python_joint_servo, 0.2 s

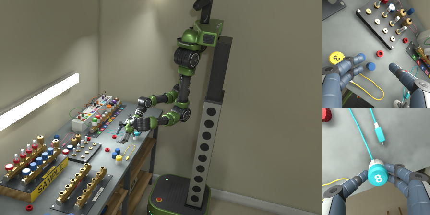R joints -55 10 84 12 -55 161, 362 208 42, 0 0 -100, -34 -94 0, 28, tips 0 -21 143, 12 23 146, -12 24 146. L joints 62 -9 110 68 -98 70, 399 454 143, 58 0 -82, 53 -76 37, 50, tips 0 34 146, 12 -33 147, -12 -33 146. Torso joints 704. Base. Camera -162 2007 1119, 18 -89 -41, -96 -24 10
right.servo_j([-0.956, 0.166, 1.467, 0.204, -0.962, 2.816])
right.gripper.move(0.028)
right.move_thumb(0.000, -0.021, 0.143)
right.move_index(0.012, 0.023, 0.146)
right.move_middle(-0.012, 0.024, 0.146)
left.servo_j([1.084, -0.154, 1.924, 1.191, -1.713, 1.226])
left.gripper.move(0.050)
left.move_thumb(0.000, 0.034, 0.146)
left.move_index(0.012, -0.033, 0.147)
left.move_middle(-0.012, -0.033, 0.146)
torso.move(0.704)
base.move(0.000, 0.000, 0.000)

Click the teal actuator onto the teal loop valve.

right.gripper.move(0.012)
right.move_thumb(0.000, 0.013, 0.124)
right.move_index(0.012, -0.008, 0.132)
right.move_middle(-0.012, -0.010, 0.131)
left.move_middle(-0.012, -0.033, 0.147)
